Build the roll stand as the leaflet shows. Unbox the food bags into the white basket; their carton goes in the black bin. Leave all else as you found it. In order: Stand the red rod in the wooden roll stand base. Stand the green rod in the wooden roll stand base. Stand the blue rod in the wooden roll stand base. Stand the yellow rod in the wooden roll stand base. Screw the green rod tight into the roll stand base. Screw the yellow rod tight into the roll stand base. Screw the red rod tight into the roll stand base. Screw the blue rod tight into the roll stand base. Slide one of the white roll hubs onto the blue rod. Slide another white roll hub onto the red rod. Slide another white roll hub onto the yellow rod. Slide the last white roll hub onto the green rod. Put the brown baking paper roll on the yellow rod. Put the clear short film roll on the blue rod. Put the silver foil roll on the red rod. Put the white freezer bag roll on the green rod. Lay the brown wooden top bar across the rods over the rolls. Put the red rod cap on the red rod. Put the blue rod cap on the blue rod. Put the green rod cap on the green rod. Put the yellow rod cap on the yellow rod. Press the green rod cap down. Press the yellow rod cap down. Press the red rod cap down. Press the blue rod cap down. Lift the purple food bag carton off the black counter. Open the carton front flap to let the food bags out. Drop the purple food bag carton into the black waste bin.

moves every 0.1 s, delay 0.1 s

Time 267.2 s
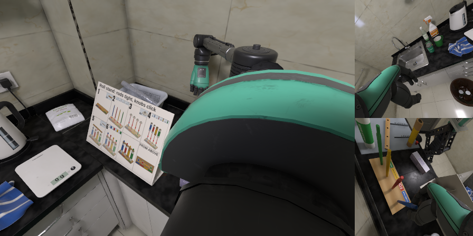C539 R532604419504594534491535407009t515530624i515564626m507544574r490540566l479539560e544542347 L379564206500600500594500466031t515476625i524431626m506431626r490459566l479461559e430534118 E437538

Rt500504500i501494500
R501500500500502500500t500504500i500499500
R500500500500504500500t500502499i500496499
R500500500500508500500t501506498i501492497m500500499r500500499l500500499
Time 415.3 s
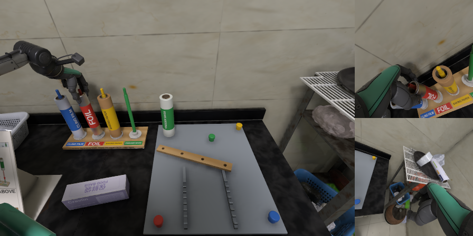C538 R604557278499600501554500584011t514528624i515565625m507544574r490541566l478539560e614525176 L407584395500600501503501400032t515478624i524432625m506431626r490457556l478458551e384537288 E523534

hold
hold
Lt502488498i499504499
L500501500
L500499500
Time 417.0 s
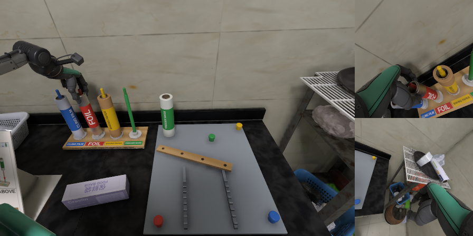C538 R604557278499600501554500584011t514528624i515565625m507544574r490541566l478539560e614525176 L406584395500600501503501400032t516479624i524432625m506431626r490457556l478458551e384537288 E523534

hold
hold
L500503499
L500506499
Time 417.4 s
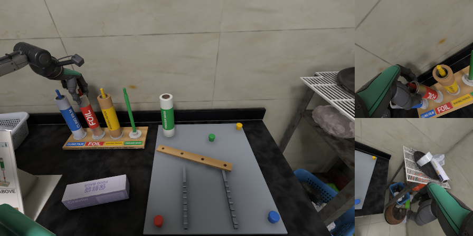C538 R604557278499600501554500584011t514528624i515565625m507544574r490541566l478539560e614525176 L406585395500600501503501400032t516479624i524432625m506431626r490457556l478458551e384537288 E523534

L500506499
L500502500
Lt500487498
hold
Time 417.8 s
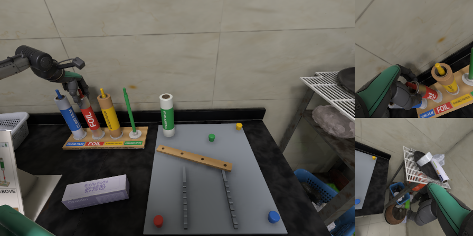C538 R604557278499600501554500584011t514528624i515565625m507544574r490541566l478539560e614525176 L406587395500600501503501400032t516478624i524432625m506431626r490457556l478458551e384537288 E523534

Lt500491498i499504499m500505498
L500498500t500497500i500501500m500502500
L500497500t500501500i500499500m500499500
Lt500501500
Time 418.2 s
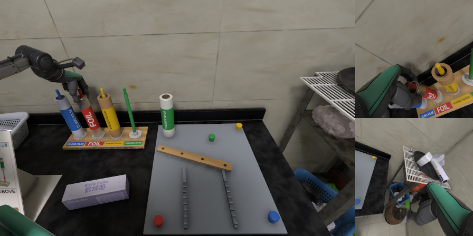C538 R604557278499600501554500584011t514528624i515565625m507544574r490541566l478539560e614525176 L406586395500600501503501400035t516480625i524431625m506430626r490457556l478458551e384537288 E523534

Lt500501500i500498500m500498500
Lt500502500i500498500m500498500
Lt500505499i500494500m500493499r500501501l500501501
Lt500509499i500489500m500489499r500500503l500500503
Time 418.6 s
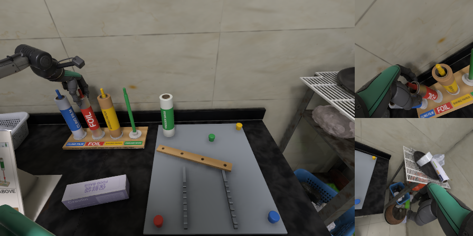C538 R604557278499600501554500584011t514528624i515565625m507544574r490541566l478539560e614525176 L406586395500600501503501400041t515483625i524428625m506426626r490457556l478458551e384537288 E523534

Lt500507500r500501504l500501504
Lt500503500r500501503l501502506
Lm500499500r500503504
L500496499t500501500i500498500m500499500r500502504l501500502
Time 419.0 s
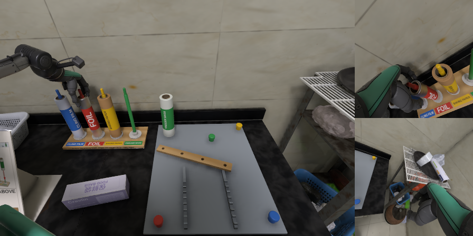C538 R604557278499600501554500584011t514528624i515565625m507544574r490541566l478539560e614525176 L406586395500600501503501400056t515489624i524419625m506418625r490459561l478460557e384537288 E523534

L500480499t500506500i500493500m500494500r500502503l500500502
L503462500r500500502
L516456501500503500500r500500502
L531462502500506500500l501501501
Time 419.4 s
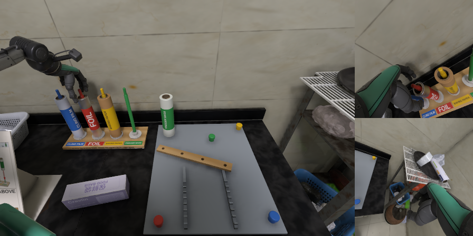C538 R604557278499600501554500584011t514528624i515565625m507544574r490541566l478539560e614525176 L407576395500600501503501400067t515494624i524412625m506412625r490460564l478460559e385536289 E523534

L545476502500508500500r500499501
L553488502500509500500
L556497502500511500500
L556498503500511500500
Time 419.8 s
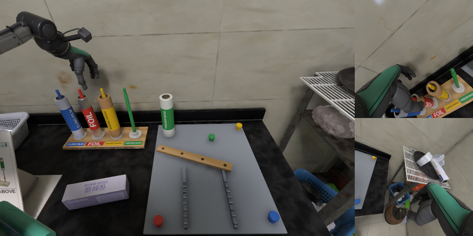C538 R604557278499600501554500584011t514528624i515565625m507544574r490541566l478539560e614525176 L426568395500600501491501400068t515495624i524412625m506412625r490460566l479461560e389533295 E523534

L556499503500511500500e516491519
Re499497499 L557500502500510500500e518490519
L557501502500510499500
L556504502500510500500
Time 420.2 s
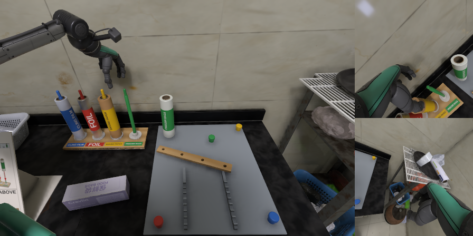C538 R604557278499600501554500584011t514528624i515565625m507544574r490541566l478539560e614525176 L449568396500600501476501403068t515495624i524412625m506412625r490460566l479461560e397530303 E523534

L556504503500511499500
L556507503500511499500
L555508502500510500500e528495520
L552510502501510500500e528496518
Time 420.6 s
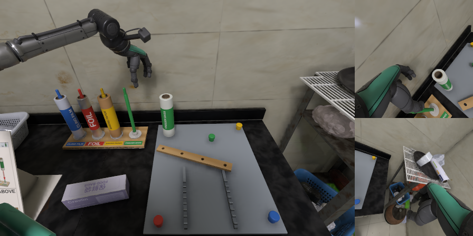C538 R604557278499600501554500584011t514528624i515565625m507544574r490541566l478539560e614524176 L475570396500600500460500408068t515495624i524412625m506412625r490460566l479461560e408528311 E523534

L539515501501507500500
L523520501500504500500
L510519501500502499500
L502515500
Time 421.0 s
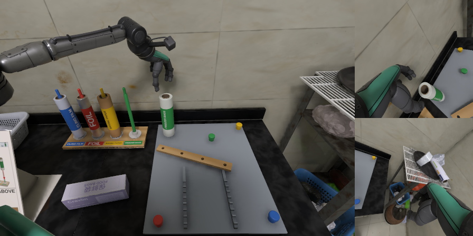C538 R603556278499600501554500584011t514528624i515565625m507544574r490541566l478539560e614524176 L487577396500600500453500412068t515495624i524412625m506412625r490460566l479461560e414529315 E523534

L499511500
L499507500
L500503500
hold
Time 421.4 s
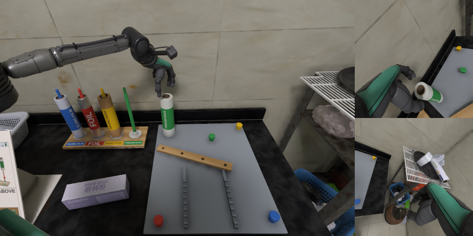C538 R603556278499600501554500584011t514528624i515565625m507544574r490541566l478539560e614524176 L487581397501600501453501412068t515495624i524412625m506412625r490460566l479461560e414531315 E523534

hold
hold
L500513499
L501525498
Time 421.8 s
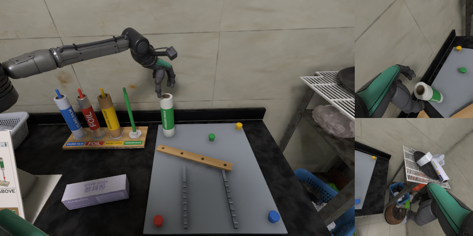C538 R603556278499600501554500584011t514528624i515565625m507544574r490541566l478539560e614524176 L487582396501600501453501412068t515495624i524412625m506412625r490460566l479461560e414531315 E523534

L501527498
L500518500
L500509500
hold
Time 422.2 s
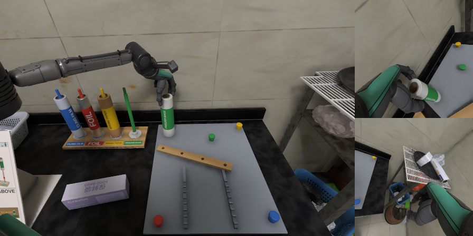C538 R603556278499600501554500584011t514528624i515565625m507544574r490541566l478539560e614524176 L487591396501600501453501412068t515495624i524412625m506412625r490460566l479461560e414534315 E523534

hold
hold
L500501500t500496500i499504500m500503500
L500503500t500490500i499509500m500508500
Lt500487500i500513500m500512500
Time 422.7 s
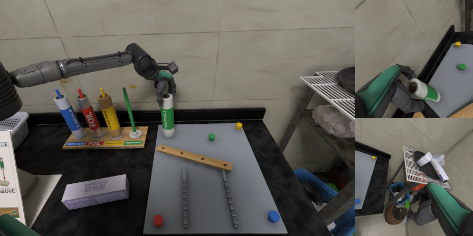C538 R603556278499600501554500584011t514528624i515565625m507544574r490541566l478539560e614524176 L487591396501600501453501412064t515493624i524414625m506413625r490460566l479461560e414534315 E523534

Lt500488500i500512500m500512500
Lt500499500i500501500m500501500
Lt500496500i499500500m500499500r500500499l500500499
L500498500t500490499i499502500m500501499r500500497l501500497
L500490500i500504500m500504499
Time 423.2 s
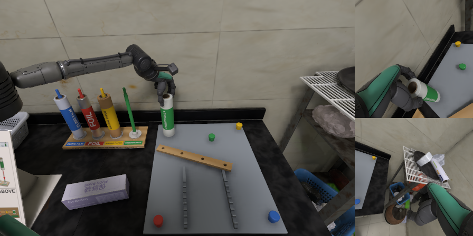C538 R603556278499600501554500584011t514528624i515565625m507544574r490541566l478539560e614524176 L487591396501600501453501412047t515483624i523422625m506421625r490460565l479461559e414534315 E523534

L500479500t501489498i500508499m500507498r500500497l501500497e500489499
Re501502501 L497464499m500508499r500500497l501500497
L493453498i499508499
L486449497500501501500r500500497l500500498
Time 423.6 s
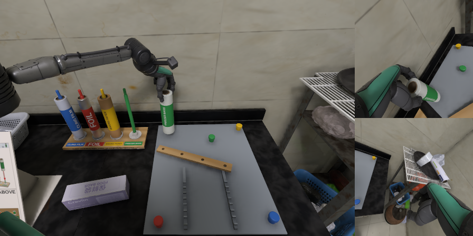C538 R604557278499600501554500584011t514528624i515565625m507544574r490541566l478539560e614526176 L486580396501600501453501412046t515483624i524423625m506423625r490460561l480461555e413530314 E523534

L481446499500502500500t501488498i499506499l500500498
L478447498500502500500m500505498r500499497l500499498
L477447498
L477447497500502500500e495483493
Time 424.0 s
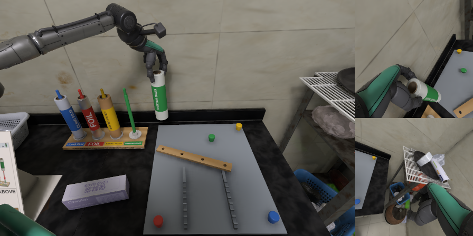C538 R604557278499600501554500584011t514528624i515565625m507544574r490541566l478539560e614525176 L479561395501600501451501413046t515483624i524423625m506423625r490460558l479460553e409526312 E523534

L476448497r499499499l500499499e496483493
L476448497500502501500
L476448497
L472450497500502500500r500499499l500499499
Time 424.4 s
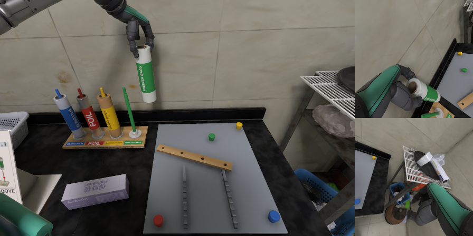C538 R603556278499600501554500584011t514528624i515565625m507544574r490541566l478539560e614525176 L467536394500600501449501414046t515483624i524423625m506423625r490459557l478459552e408519309 E523534

L468454497500502500500
L463465496500503501500
L462478496500503501500
L472496497
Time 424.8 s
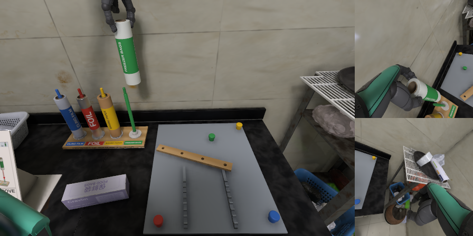C538 R603556278499600501554500584011t514528624i515565625m507544574r490541566l478539560e614525176 L455522393500600501447501415046t515483624i524423625m506423625r490458556l478458551e407516308 E523534

L486509499
L496514500
L500511500
L501505499
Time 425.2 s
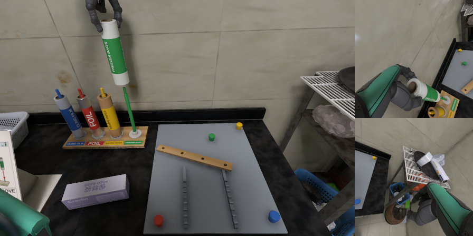C538 R603556278499600501554500584011t514528624i515565625m507544574r490541566l478539560e614525176 L449526393500600501446501416046t515483624i524423625m506423625r490458556l478458551e404518306 E523534

L501501499
hold
hold
L501508499e495501496
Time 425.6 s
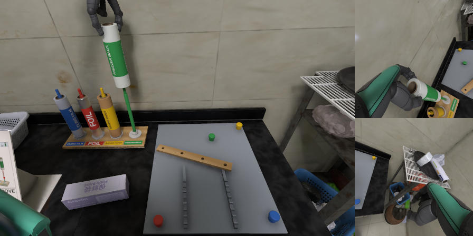C538 R603556278499600501554500584011t514528624i515565625m507544574r490541566l478539560e614525176 L449527393500600501446501416046t515483624i524423625m506423625r490458556l478458551e404519306 E523534

L501520498
L501533498
L500542499
L500548500
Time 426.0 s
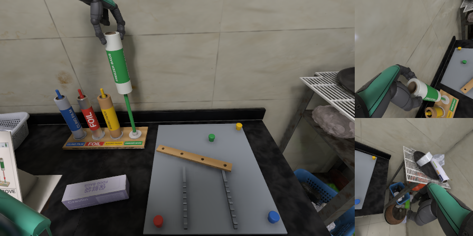C538 R604557278499600501554500584011t514528624i515565625m507544574r490541566l478539560e614525176 L450537393500600501446501416046t515483624i524423625m506423625r490458556l478458551e399524304 E523534

L500550500
L500550499
L500549499
L500547499
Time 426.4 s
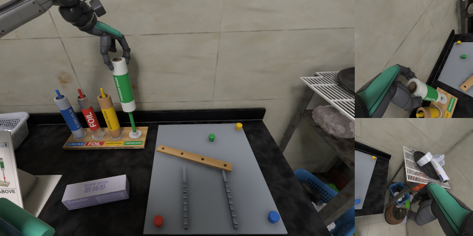C538 R604557278499600501554500584011t514528624i515565625m507544574r490541566l478539560e614525176 L450558393500600501446501416046t515483624i524423625m506423625r490458556l478458551e395530301 E523534

L500543499
L500534500e496504498
L500525500
L500515500
